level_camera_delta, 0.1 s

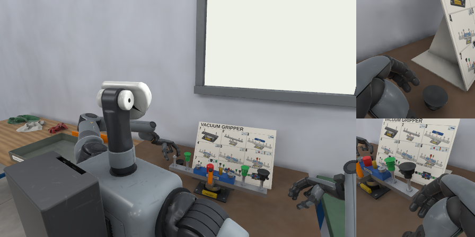R 410 486 550, -61 79 7, 11 -1 99, 33, tips 16 22 123, 26 71 125, 6 71 124, -13 40 66. L -39 589 1053, 39 80 -47, -78 1 -63, 64, tips 17 -7 124, 27 -87 124, 6 -87 125, -13 -40 67. Base. Camera 648, 0 31 95, 100 1 0

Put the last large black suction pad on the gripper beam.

R500500500500500500499t500500500i500500500r500500500 L503500499500500500501t500500500i500500500m500500500r500500500 B500500500
